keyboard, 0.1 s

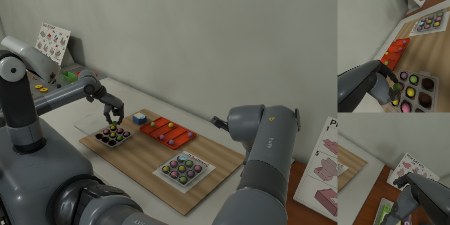R 230 508 583, -1 100 -1, 81 1 59, 96, tips 17 -13 122, 29 106 123, 6 107 125, -18 107 121. L -244 664 1107, -8 100 0, -96 -8 -26, 8, tips 16 -28 124, 25 -63 125, 6 -44 71, -13 -41 63. Camera 750, 0 49 87, 100 1 0

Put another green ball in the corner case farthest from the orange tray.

L> a18 f3 s6 l1 x8
